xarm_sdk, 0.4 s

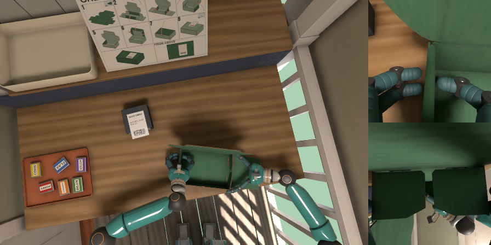R 555 -99 48, 9 92 -37, -100 10 0, 126, tips 0 -90 136, 12 89 137, -12 89 137. L 628 121 31, 76 -5 -64, -9 -100 -3, 19, tips 0 18 129, 12 -18 131, -12 -17 131. Base. Camera 624 115 1089, 14 -1 -99, 0 -100 1
right.set_servo_cartesian([555.1, -99.2, 47.8, 179.7, 68.2, -95.8])
right.set_gripper_position(850)
right.move_thumb(0.0, -89.9, 135.9)
right.move_index(11.5, 88.9, 137.3)
right.move_middle(-11.5, 88.9, 137.1)
left.set_servo_cartesian([628.4, 121.1, 30.6, -177.4, -49.9, -7.0])
left.set_gripper_position(126)
left.move_thumb(0.0, 18.1, 129.0)
left.move_index(11.5, -18.0, 130.8)
left.move_middle(-11.5, -17.3, 130.8)
base.move(0.0, 0.0, 0.0)

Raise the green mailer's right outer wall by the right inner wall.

right.set_servo_cartesian([555.0, -99.3, 47.4, 179.7, 68.2, -95.8])
right.move_thumb(0.0, -93.3, 132.9)
right.move_index(11.5, 92.5, 134.7)
right.move_middle(-11.5, 92.3, 134.6)
left.set_servo_cartesian([628.3, 120.9, 32.2, -178.9, -50.1, -5.4])
left.set_gripper_position(113)
left.move_thumb(0.0, 16.1, 129.5)
left.move_index(11.5, -15.5, 130.8)
left.move_middle(-11.5, -15.0, 130.7)
base.move(0.1, -0.1, 0.0)
